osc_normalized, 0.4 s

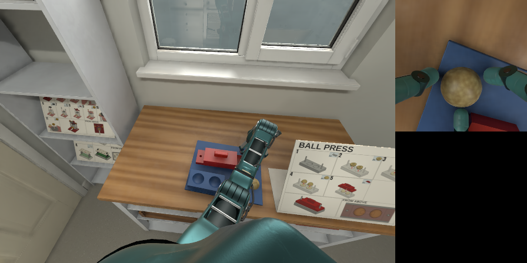R 222 -558 26, 0 1 -100, -43 90 1, 58, tips 0 -37 153, 32 19 152, -32 19 153. Base. Head -45 49. Camera 86 -56 688, 47 -47 -75, -70 -71 0

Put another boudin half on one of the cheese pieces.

[0.007, 0.003, -0.013, 0.000, 0.000, 0.000, 0.21, 0.000, 0.000, 0.000, 0.000, 0.000, 0.000, 0.000, 0.000, 0.000, 0.000, 0.000, 0.000, 0.000, 0.000]
